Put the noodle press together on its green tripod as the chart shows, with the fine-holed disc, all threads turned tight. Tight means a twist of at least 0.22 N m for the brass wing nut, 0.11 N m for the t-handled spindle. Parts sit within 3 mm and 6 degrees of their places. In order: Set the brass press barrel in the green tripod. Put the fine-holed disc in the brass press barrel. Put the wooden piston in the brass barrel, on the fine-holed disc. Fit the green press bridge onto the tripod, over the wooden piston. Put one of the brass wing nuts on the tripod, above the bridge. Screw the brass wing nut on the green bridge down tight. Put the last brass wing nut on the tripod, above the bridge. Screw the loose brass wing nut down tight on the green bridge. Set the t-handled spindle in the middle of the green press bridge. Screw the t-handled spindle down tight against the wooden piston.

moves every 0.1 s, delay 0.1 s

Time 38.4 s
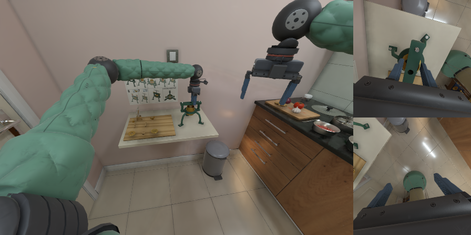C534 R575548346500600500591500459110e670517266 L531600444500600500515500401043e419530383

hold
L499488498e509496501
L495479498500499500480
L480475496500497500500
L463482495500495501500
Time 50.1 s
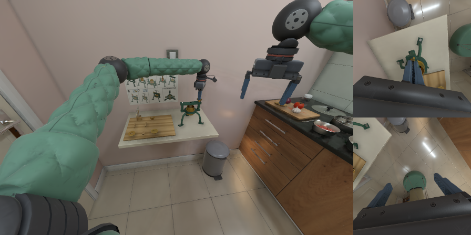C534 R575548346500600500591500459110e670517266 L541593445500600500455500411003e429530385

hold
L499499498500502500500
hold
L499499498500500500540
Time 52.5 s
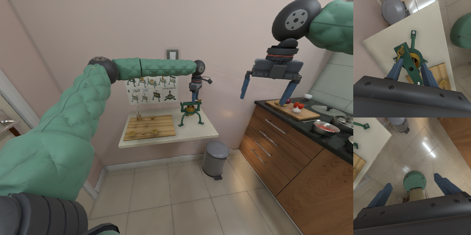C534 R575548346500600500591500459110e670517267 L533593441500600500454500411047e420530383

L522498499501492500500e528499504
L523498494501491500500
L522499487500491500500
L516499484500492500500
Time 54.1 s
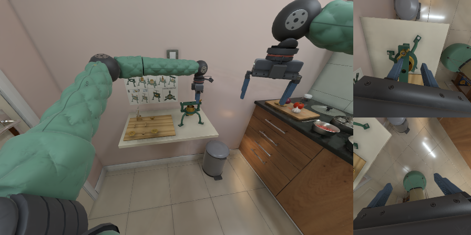C534 R575548346500600500591500459110e670517267 L536593440500600500501500400047e423527383

L522498503500491500500e533501505
L524498498501492500500
L522497491501492500500
L515498487501492500500
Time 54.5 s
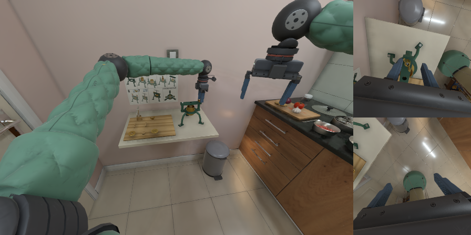C534 R575548346500600500591500459110e670517266 L544594442499600500513500401048e432527384

L507498483500492499500
L500498482500492499500
L491498484500492500500
L485498487500492500500e492500499
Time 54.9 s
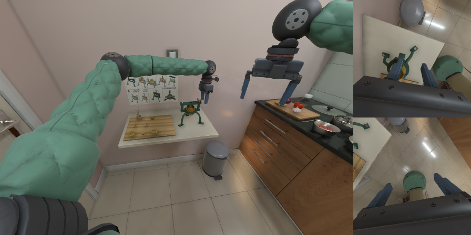C534 R575548346500600500591500459110e670517266 L548593437500600500525500403048e432526384

L481499493500491500500e490501499
L481499499500491500500e492503500
L485498507499491500500e498505501
L488499513499491500500
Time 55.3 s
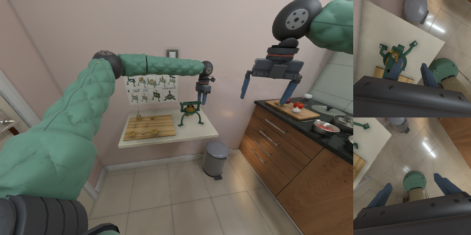C534 R575548346500600500591500459110e670517267 L542593434500600501537501407048e425524383

L496499516500492500500
L503499517501492500500
L512498516500492500500
L518498514500491501500
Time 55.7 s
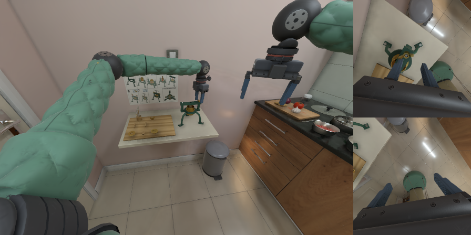C534 R575548346500600500591500459110e670517267 L540594440500600500548500412047e426525383

L522499508500491500500e534503504
L521499501501492500500
L517498493501492500500
L513498487501492500500
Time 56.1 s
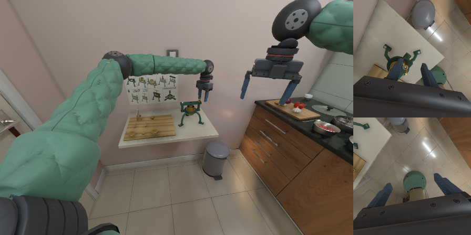C534 R575548346500600500591500459110e670517266 L548594444500600500559500419048e436525384

L507498483500492500500
L500498482500492500500
L491499483500491499500
L485499485500491499500e489500499
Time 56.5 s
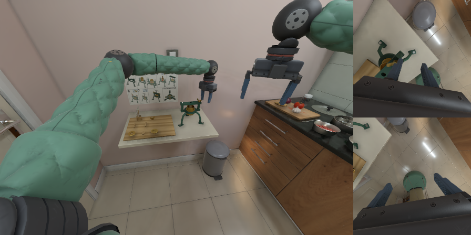C534 R575548346500600500591500459110e670517266 L551593439499600500568501426048e437523384

L482499491500492500500
L483497498500492500500
L485499507499491500500
L488499514499491500500
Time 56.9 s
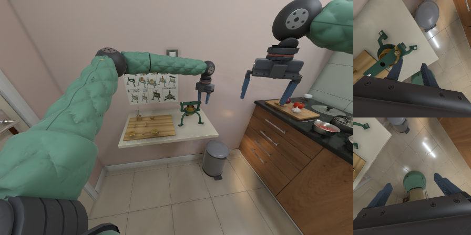C534 R575548346500600500591500459110e670517267 L545593435500600501576500435048e429522383

L495499518500492501500
L502499520500492501500
L510499519500492500500e529506505
L511499517501492500482
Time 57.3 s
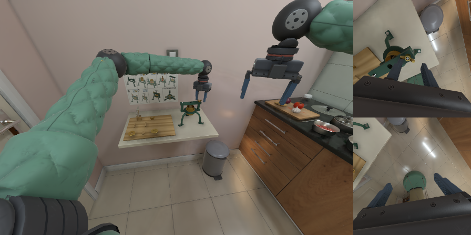C534 R575548346500600500591500459110e670517267 L543593442500600500583500445047e431523383

L500498506501495500500
L485498496
L484497493
L493497495500500500471
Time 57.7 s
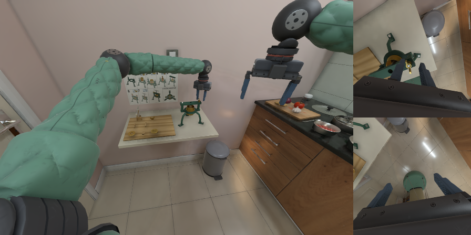C534 R575549346500600500591500459110e669517266 L542594446500600500588501452029e432523383

L499498498500500500500
hold
hold
hold
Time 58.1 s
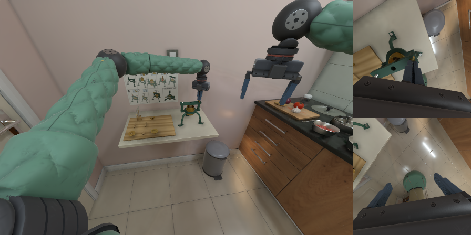C534 R575548346500600500591500459110e670517267 L541593445500600500588500452002e430523383

hold
L500500500500516500500
L500500500500532500500e508509503
L500500500500539500500
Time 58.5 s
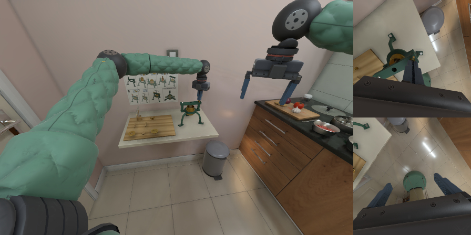C534 R575548346500600500591500459110e670517267 L541593445500600500579500439002e430524384

L500500500500540500500
L500499500500539500500e507513504
L500499500500539499500
L500499500501531499500
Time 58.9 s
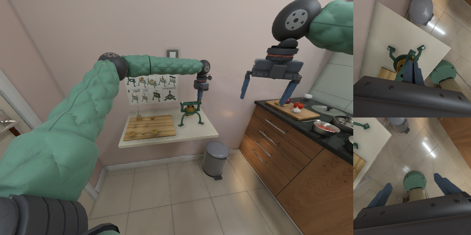C534 R575548346500600500591500459110e670517267 L541594445499600499541500409002e430526384

L500499500501522499500e506507502
L500499501501512500500
hold
hold
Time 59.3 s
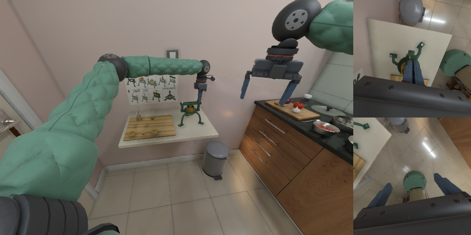C534 R575548346500600500591500459110e670517267 L541593445500600500509500400003e430527385

L499500502500513500500
L498501502501525500500
L499501500501521500500
L499501499500510500500
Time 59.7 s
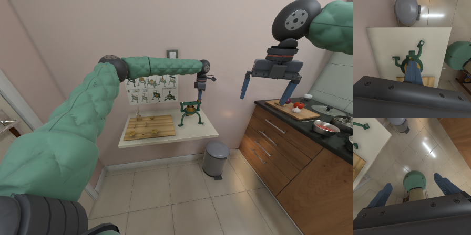C534 R575548346500600500591500459110e670517267 L541593445500600500488500401000e429528385

L499501499500503500500
hold
hold
L500498499
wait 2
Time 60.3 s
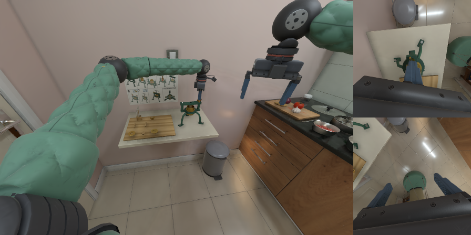C534 R575548346500600500591500459110e670517266 L541593445500600500484500401000e429529385

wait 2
L499498499500500499520
L500499499500499499500
L499500499500496500500
L500505495500493501500
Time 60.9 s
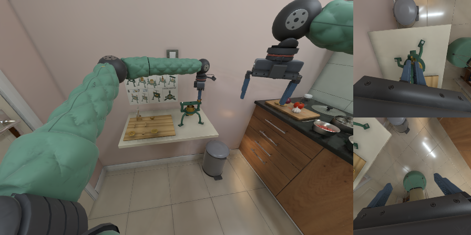C534 R575548346500600500591500459110e670517266 L541592446501600500485500401020e429529385

L499504498500494500500
L500502499500500500500
L500501499500511500500
L500499498500521500500e509508503
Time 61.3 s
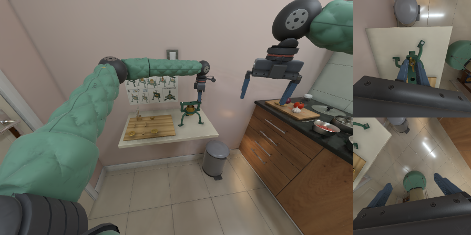C534 R575548346500600500591500459110e670517266 L541595445500600500488500401020e429530385

L500498499500523500500
L500497499500519500500
L500498499500514500500
L500498499500511500500e508503501
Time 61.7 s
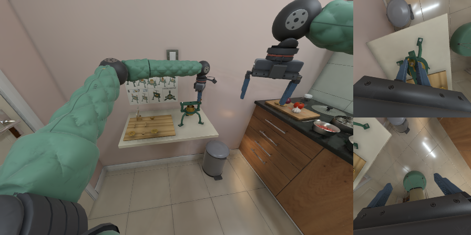C534 R575548346500600500591500459110e670517266 L541595445500600500460500408022e429531385

L499498499501507500500
hold
hold
hold
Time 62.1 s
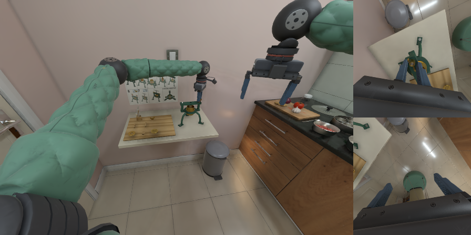C534 R575548346500600500591500459110e670517266 L541595445500600500454500411022e429531385

hold
L500498499500509500500
L500498499500515500500
L500498499500512500500
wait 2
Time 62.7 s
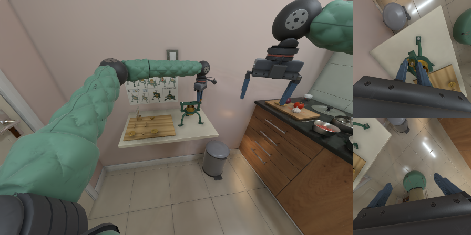C534 R575548346500600500591500459110e670517266 L541595445500600500444500417023e429532385

L499498499500503500510
L499498499500503500509
hold
hold
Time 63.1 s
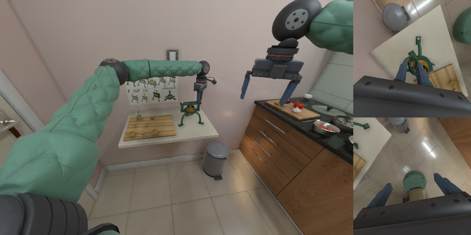C534 R575548346500600500591500459110e670517266 L541595445500600500443500418032e429532385

hold
hold
L500489498
L497479498500499500492
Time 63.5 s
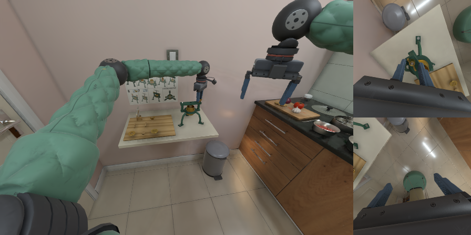C534 R575548346500600500591500459110e670517266 L541595445500600500442500419032e429532385

L484476499500498500500e495495498
L468479499500495500500e480494495
L454490499500490500500e469500494
L447500499500485500500e462506493
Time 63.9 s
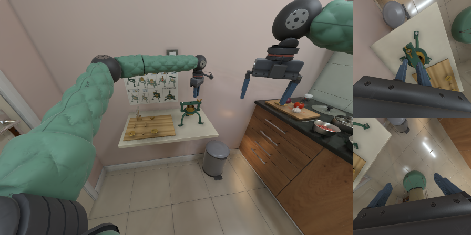C534 R575548346500600500591500459110e669517266 L532586445500600500446500416024e423528383

L446507500500483500500e463509493
L446510500500481500500e462509491
L447512499500481500500e464510490
L446513498500480500500e464511489
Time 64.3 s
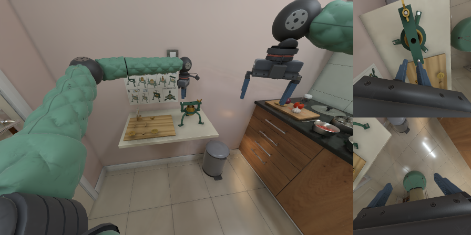C534 R575548346500600500591500459110e670517266 L510590446501600500469501405024e404530379

L448513498500481500500e467512489
L448514499500481500500e468512488
L449516499499481500500e471512488
L448517499499481500500
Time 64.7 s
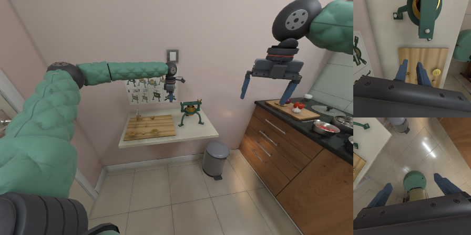C534 R575548346500600500591500459110e670517266 L488597446501600501497501400024e386533372

L451519499500481500500
L452523499500481501500
L454527498500481501500e478515488
L458531498500482500500e481514489
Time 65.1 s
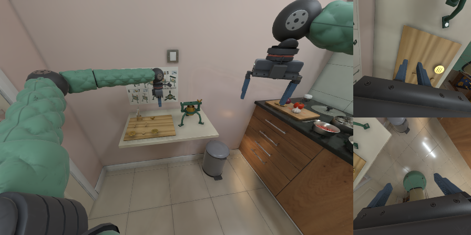C534 R576548346500600500591500459110e671517266 L467606446500600500525500403024e371539365

L464535499500485500500e486515492
L473538499500489500500e493516497
L485531499500494500500e499513501
L494522499e504508504
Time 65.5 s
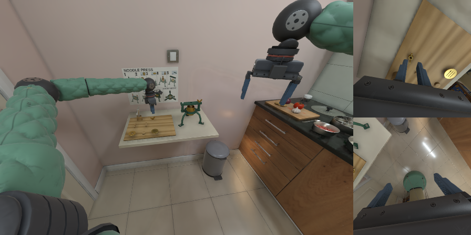C534 R576548346500600500591500459110e671518266 L453622446501600500543500410024e363545359

L499510499
hold
hold
hold
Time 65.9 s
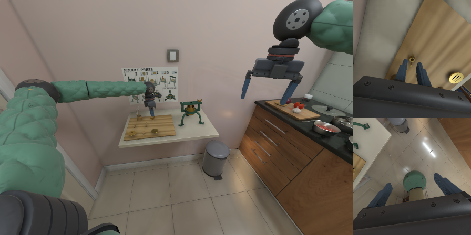C534 R576548346500600500591500459110e671517266 L453626446501600500544500410024e362547359

hold
L500498499
hold
L501497499
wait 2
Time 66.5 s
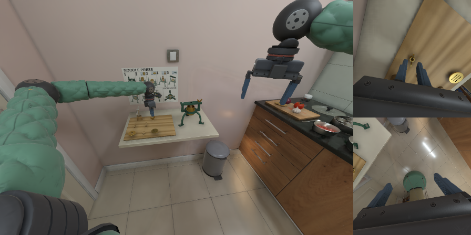C534 R576548346500600500591500459110e671517266 L453626446501600500544500410024e362547359

hold
L500506498500499501500
L500514498
L500515498
L500510499
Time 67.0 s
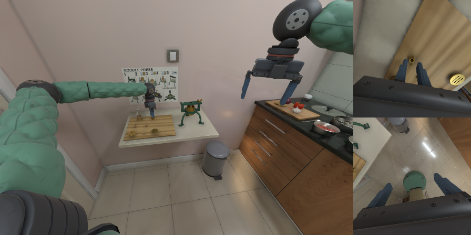C534 R576548346500600500591500459110e671517266 L453628446500600500545500410024e363548360

L500503499
hold
L501498498
L501498499500500500476
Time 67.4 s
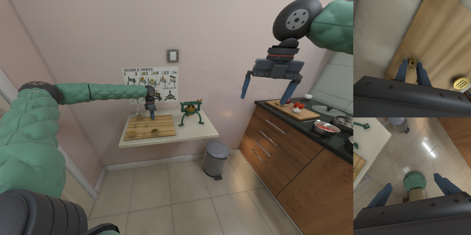C534 R576548346500600500591500459110e671517266 L452632446500600500545500410024e363549360

hold
hold
hold
hold
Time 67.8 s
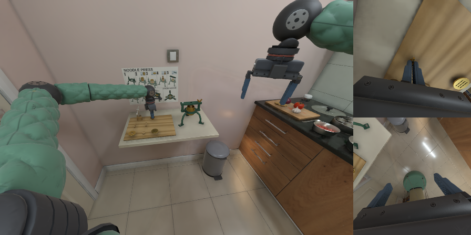C534 R576548346500600500591500459110e671517266 L452632446500600500545500411003e363549360

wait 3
L504488498
L509477498
L520467497e515487510
R501499498 L531462496
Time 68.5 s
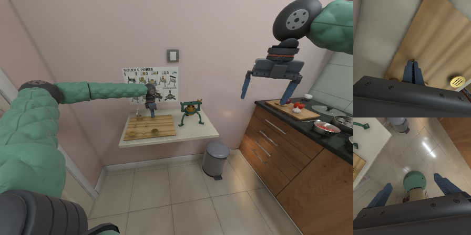C534 R576548346500600500591500459110e671517266 L454630445500600500545500410003e363548360

L540460495
L543462495
L543464495e532486519
L544464495500501500500e535483519
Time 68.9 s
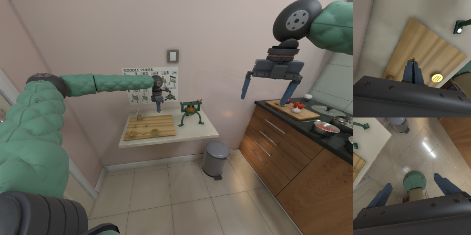C534 R576548346500600500591500459110e671518266 L469613444500600500545500410003e371542365

L545463495e536482518
L545465495
L546465495
L546468495
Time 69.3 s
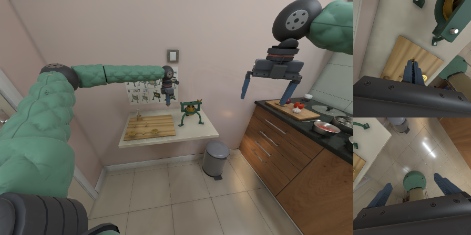C534 R576548346500600500591500459110e671517266 L487599443500600500544500410003e383534371

L546473495e542487516
L544479495e541487514
L531491495
L519501497
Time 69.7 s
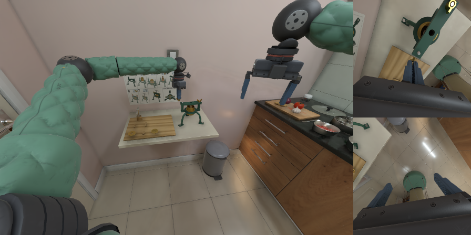C534 R575548346500600500591500459110e670517266 L506588441500600500544500410003e397527376

L507504498
L502501499
hold
hold
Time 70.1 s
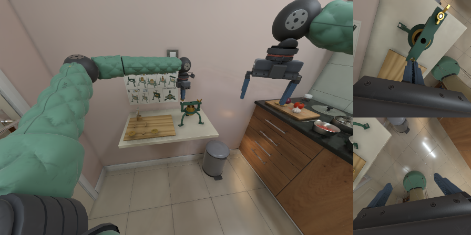C534 R575548346500600500591500459110e670517266 L511589441500600500544500410003e401527377

L500501498
L500503498
L500504498
L500503498
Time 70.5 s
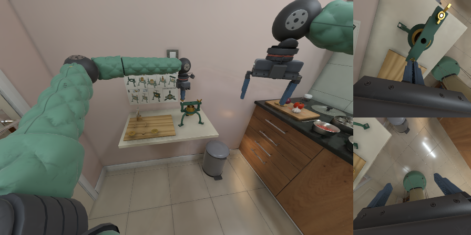C534 R575548346500600500591500459110e670517267 L511590441500600500544500410003e401528377

L500502499
L501501499
L501501498
L501501498501500500500
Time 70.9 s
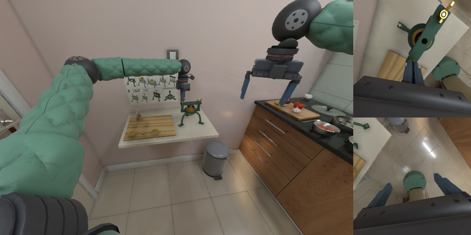C534 R575548346500600500591500459110e670517266 L511592441500600500544500410003e401529378

hold
L501500498500504500500
L501500498500522500500e507506504
L501500498500543500500
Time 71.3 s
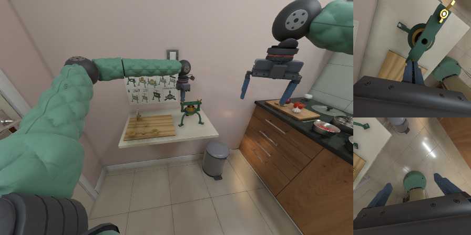C534 R575548346500600500591500459110e670517267 L511593441500600500542500409003e401529378

L501500498500555500500e506509504
L500500498500556500500
L501500498500556500500e506509504
L501500498500553500500
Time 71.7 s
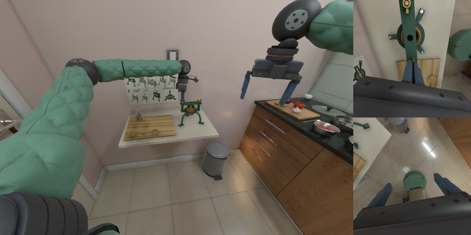C534 R575548346500600500591500459110e670517266 L511593441500600501475501403003e400531378

L501500498500535500500
hold
L501500498500503500500
hold
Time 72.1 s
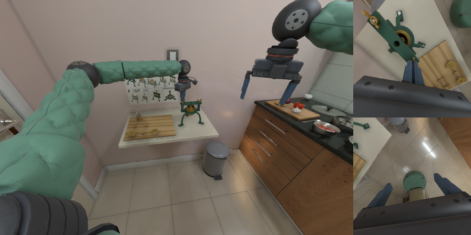C534 R575548346500600500591500459110e670517266 L511593441500600501431501427003e400533378

L500500498500501500540
L500500498500501500540
L500500498500500500540
L501499498500500500533
